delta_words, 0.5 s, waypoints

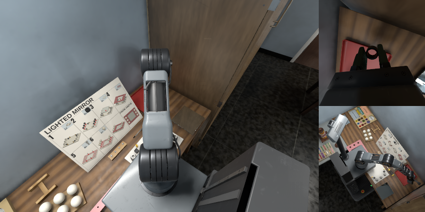R -13 686 728, 6 93 36, 99 0 -17, 30. Base. Head -55 53. Camera 1565, 0 80 60, 100 0 0

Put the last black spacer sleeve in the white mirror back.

R right 2 up 1 tipnear 1 close 6 B389500500 E500500
